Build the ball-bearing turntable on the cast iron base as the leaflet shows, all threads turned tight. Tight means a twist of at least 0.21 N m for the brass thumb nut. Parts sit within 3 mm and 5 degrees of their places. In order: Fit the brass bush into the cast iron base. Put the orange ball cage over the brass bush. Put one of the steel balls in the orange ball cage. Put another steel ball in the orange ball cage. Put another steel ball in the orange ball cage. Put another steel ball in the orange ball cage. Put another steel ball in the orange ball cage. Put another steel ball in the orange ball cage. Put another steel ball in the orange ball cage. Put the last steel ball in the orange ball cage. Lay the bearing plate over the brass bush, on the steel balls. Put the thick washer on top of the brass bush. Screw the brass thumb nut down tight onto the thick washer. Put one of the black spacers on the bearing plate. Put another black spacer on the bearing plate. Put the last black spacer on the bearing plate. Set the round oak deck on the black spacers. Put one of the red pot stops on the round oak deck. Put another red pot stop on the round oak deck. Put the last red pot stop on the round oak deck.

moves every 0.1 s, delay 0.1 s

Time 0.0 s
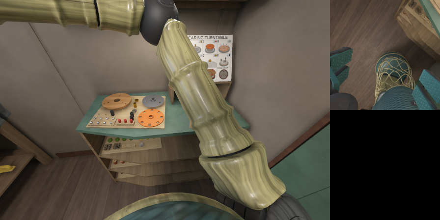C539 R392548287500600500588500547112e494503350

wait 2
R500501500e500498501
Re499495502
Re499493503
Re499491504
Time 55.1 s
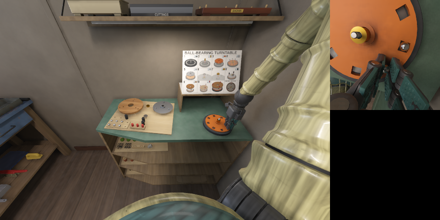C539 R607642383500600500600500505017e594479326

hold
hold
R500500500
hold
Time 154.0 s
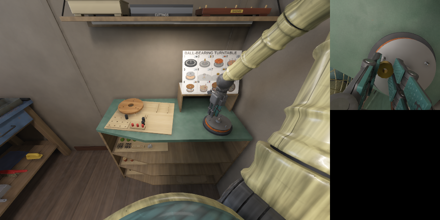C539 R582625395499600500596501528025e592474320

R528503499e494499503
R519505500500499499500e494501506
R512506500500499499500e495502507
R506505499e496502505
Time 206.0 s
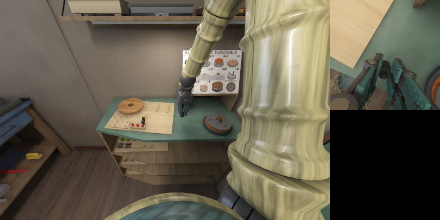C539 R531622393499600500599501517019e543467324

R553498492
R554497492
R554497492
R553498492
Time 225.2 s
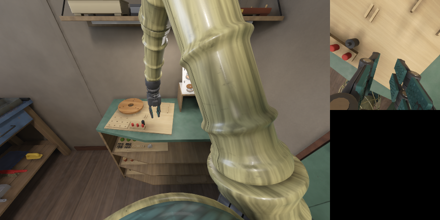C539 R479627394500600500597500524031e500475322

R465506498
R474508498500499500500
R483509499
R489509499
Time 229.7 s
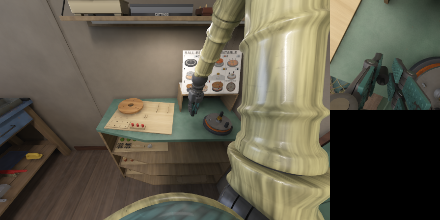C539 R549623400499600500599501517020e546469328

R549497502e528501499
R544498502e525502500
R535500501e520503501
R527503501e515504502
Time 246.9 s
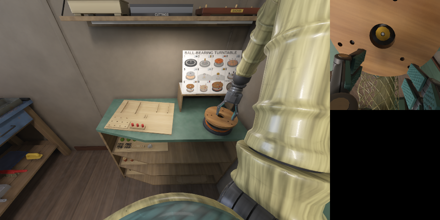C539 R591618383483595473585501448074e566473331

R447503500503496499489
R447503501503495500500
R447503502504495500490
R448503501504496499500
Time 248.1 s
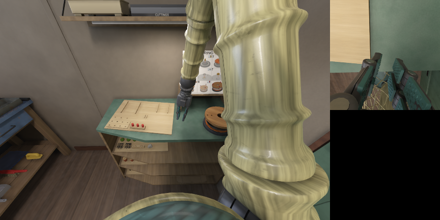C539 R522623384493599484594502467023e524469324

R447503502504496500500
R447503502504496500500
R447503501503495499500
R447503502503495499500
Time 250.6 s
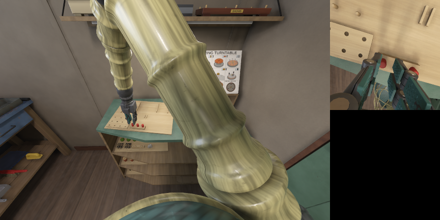C539 R444634386500600500599500489024e480484318

hold
R498509499
R496517499
R497519500
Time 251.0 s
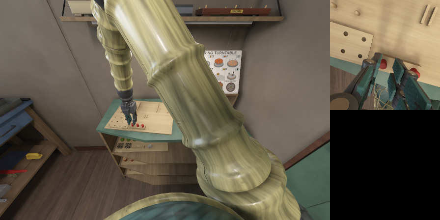C539 R443637386500600500599500489024e479485319

R499515500
R500509499
hold
hold
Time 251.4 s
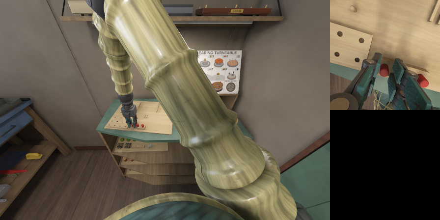C539 R443642386500600500599500489023e477489321

R500499500500500501476
hold
hold
hold
hold
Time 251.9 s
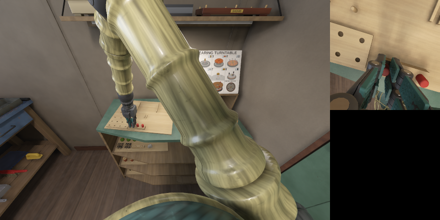C539 R443642386499600500599501489011e478488322

R500500500
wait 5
R500501499
hold
hold
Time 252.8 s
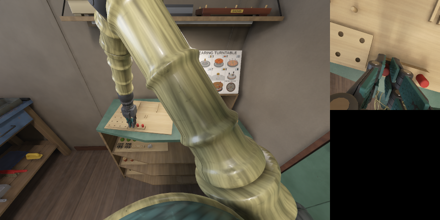C539 R443642386499600500599501489011e478488322

R500494500
R500487499
R500480499
R501478499
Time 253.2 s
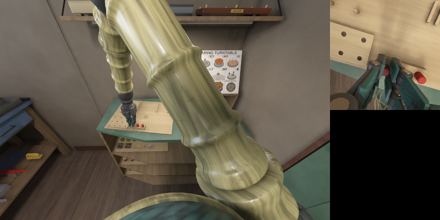C539 R443638386499600500599501489011e479487320

R504479501
R510482502
R520484503
R529485505
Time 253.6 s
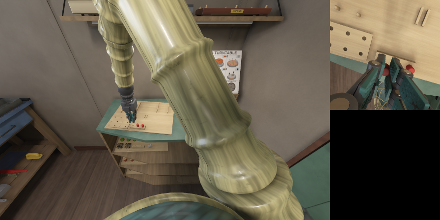C539 R446630386499600500599501489011e483482317

R539488506
R547491508
R552493509
R553494508
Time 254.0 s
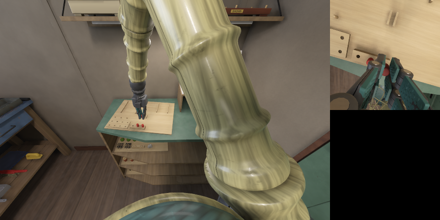C539 R464625389499600500599501489011e494476318

R553495508500500499500
R554495509
R554495509
R554495509
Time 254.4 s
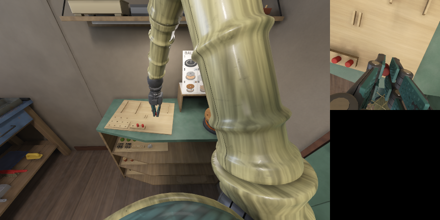C539 R488623394499600500599501489011e509471322

R553495508
R552494509
R553494509
R553495508
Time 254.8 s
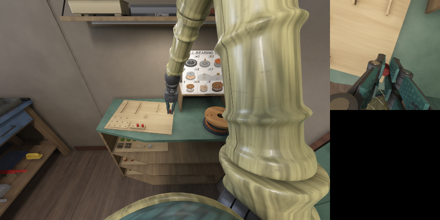C539 R511620398499600500599501489011e525469324

R553495508
R553494509
R553494509
R553495509
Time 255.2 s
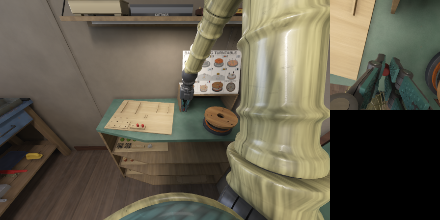C539 R534618402499600500599501489011e540468325

R553495509
R553495509
R553494509
R553494509
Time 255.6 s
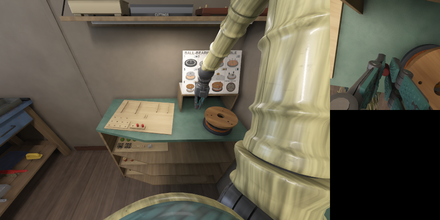C539 R558616406499600500599501489011e555468326

R552494509
R552495509
R553495509
R553495509
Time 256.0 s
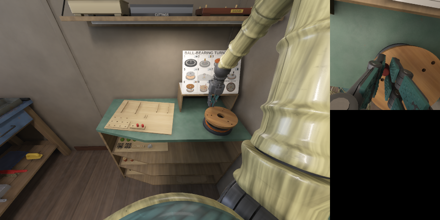C539 R581614410499600500599501489011e570470326

R548497507
R542499507
R535501506
R527503504
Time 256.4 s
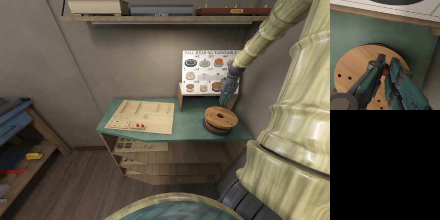C539 R602613413499600500599501489011e582474326

R518505502
R510506502
R503504501
hold
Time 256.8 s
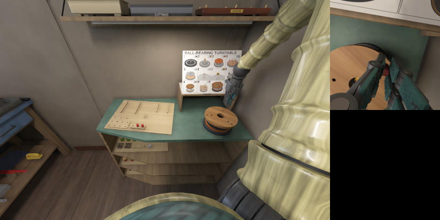C539 R609615414499600500599501489011e587477328

R499500499
hold
hold
hold
R499499499
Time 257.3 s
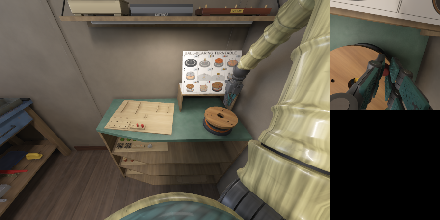C539 R609615414500600500599500489011e587477328

R499498499
hold
hold
hold
R497504498
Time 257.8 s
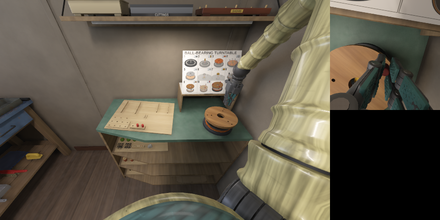C539 R609615414499600500599500489011e587477328

R495509496
R495510496
R496508497
R497506498
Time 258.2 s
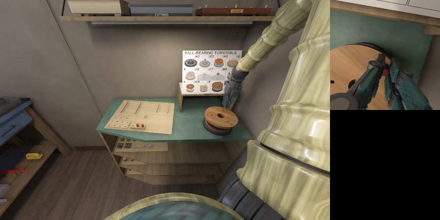C539 R607618413500600500599500489011e587478329

R499506499
R499507499
R499507500
R500507500
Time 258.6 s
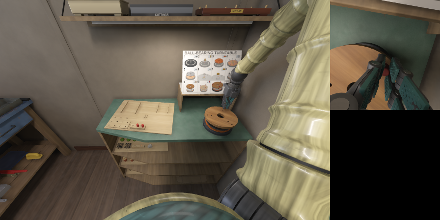C539 R607622413499600500599501489011e587479331

R500506499
hold
R499500500
hold
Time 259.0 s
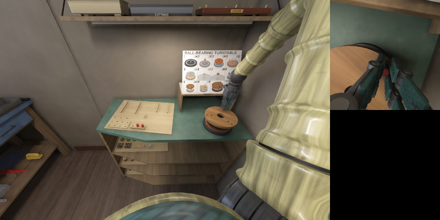C539 R607624413499600500599501489011e587480332

hold
R500500499500500499512
hold
hold
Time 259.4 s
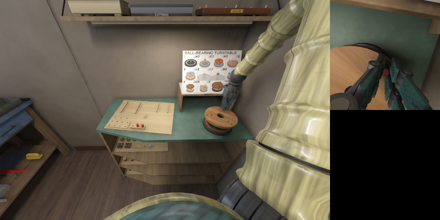C539 R607624413500600500599500489012e586480332

hold
hold
hold
R499488500
R498477500500499500500
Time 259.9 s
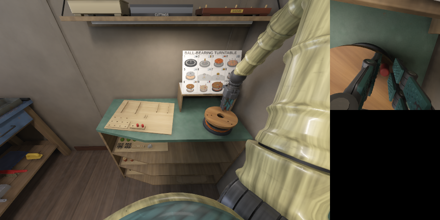C539 R607624413500600500599500489023e586480333

R494475499
R489481497500498500500
R479487496500494500500
R469492494500490500500
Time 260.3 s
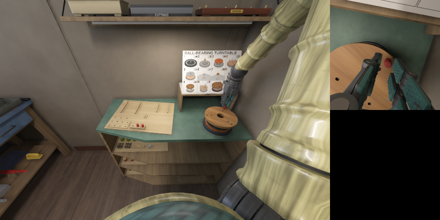C539 R605615413500600500600500491023e584475328

R459497492500487500500e491492492
R450500490500485500500
R446503490500484501500
R445505490500483501500
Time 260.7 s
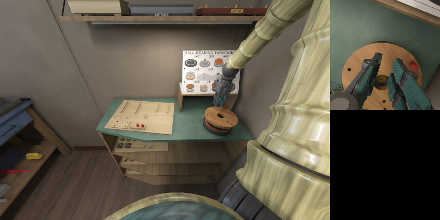C539 R588614409501600500600499509023e579472324

R445507490500483500500
R446506489500483500500
R445506489500483501500
R445506489500484501500
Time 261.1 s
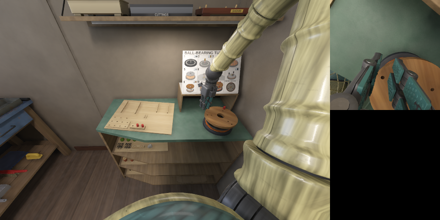C539 R564617405501600500594499535023e570469325

R445506489500484501500
R445506490500483501500
R445506490500483501500
R445506490500483501500
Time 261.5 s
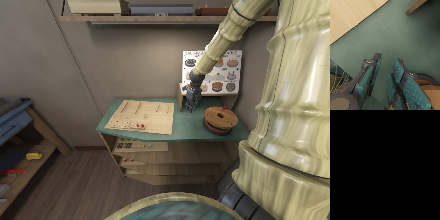C539 R540620400501600500582499557023e561469326

R446506489500483501500
R445506489500483501500
R445506489500483501500
R445506490500484500500
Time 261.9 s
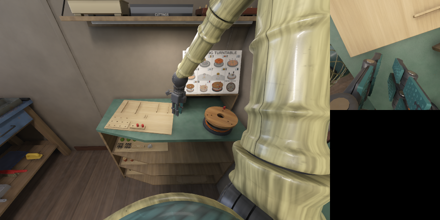C539 R516623395500600500565500576023e550470329

R446506491500484500500
R446506490500483501500
R446507490500483501500
R446507490500484501500e478510510
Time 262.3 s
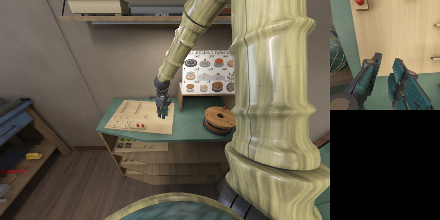C539 R492626390501600500543499590023e537473332

R449507491500485501500
R455507492500486501500
R463508493500488501500
R471510495500490501500
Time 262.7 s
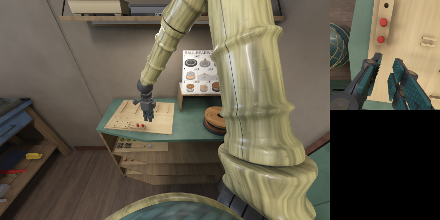C539 R471629386501600500521500598023e526477336

R481511497
R489510498500498501500
R495506499
hold
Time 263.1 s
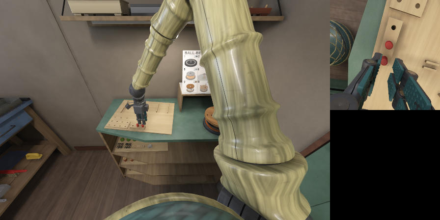C539 R461634384500600500512500599023e519481339

hold
hold
hold
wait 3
R500509499
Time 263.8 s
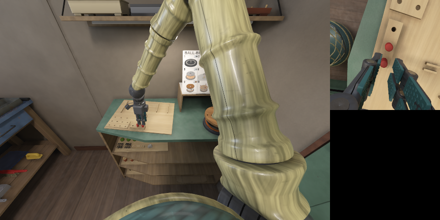C539 R461634384500600500512500599023e519481339

R499517498
R499519499
R500515500
R500508500
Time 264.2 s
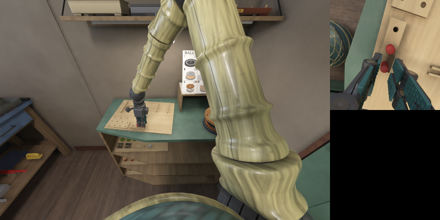C539 R461640384500600500512500599023e516484341

hold
hold
R500499499500500500477
hold
R500500500
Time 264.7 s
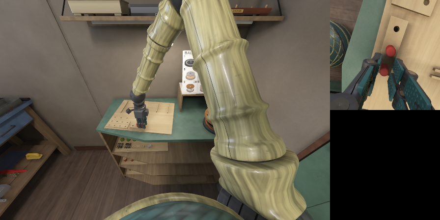C539 R461642384500600500512500599023e515485342

hold
R500500500
hold
hold
R500494500
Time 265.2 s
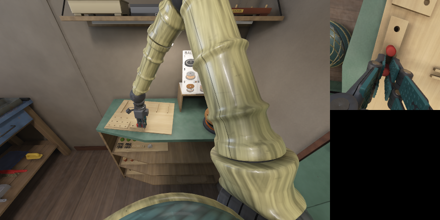C539 R461642384500600500512500599011e515485343

R500487500
R500481500
R501478499
R504479499
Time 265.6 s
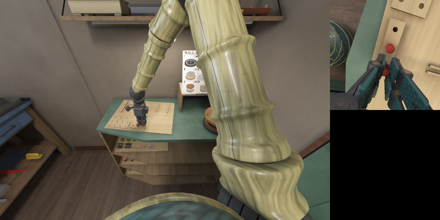C539 R461636384500600500512500599011e518482340

R510481499500501500500
R520483499500503500500
R529485498500505500500
R539488498500507500500
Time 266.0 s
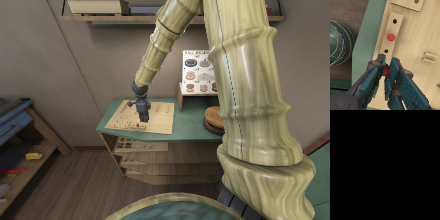C539 R467628384499600500515500599011e525477336

R547490497500508499500
R552492496499508499500
R554493496499508499500
R554494497500508499500
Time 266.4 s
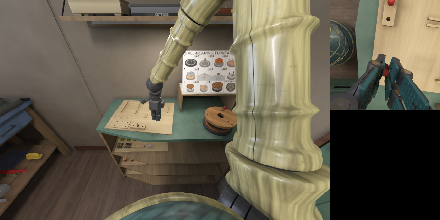C539 R488624382499600500526500596011e538471331

R554494498500508499500
R553493497500509499500
R554493497500509499500
R554494497500508499500
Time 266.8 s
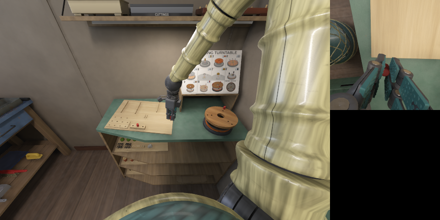C539 R512621381499600500539500592011e553467324

R554494496500508499500
R554494497500509499500
R554494497500509499500
R554493498500508499500
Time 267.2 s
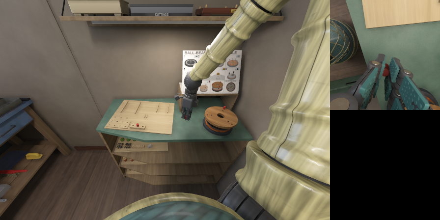C539 R535618380499600500550500586011e568465317

R554493498500508499500
R554494497500509498500e515496483
R554494497499509498500e494492486
R554493498500508499500e481490489
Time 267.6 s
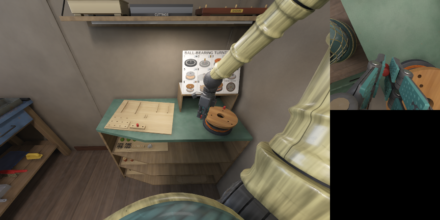C539 R559616379499600500561500579011e580464309

R554493498500508499500e482492492
R555493498500509498500e487495495
R554494498500509498500e492497498
R550495498500508499500e498499500
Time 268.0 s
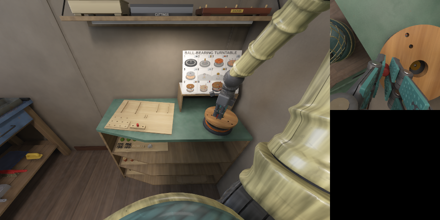C539 R582613378499600500571500571011e576461305

R544497498500507499500e501501503
R537500498500505499500e498502507
R529503499500504499500e494503510
R519506499e493504512
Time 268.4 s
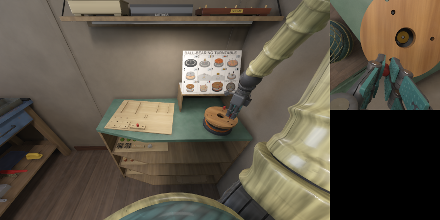C539 R600613377499600500577501564011e577461305

R510507500500501499500
R505504500
hold
hold
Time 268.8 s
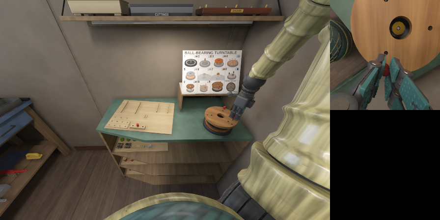C539 R605615377500600500578500563011e576463309

hold
hold
hold
R499504496e491501507
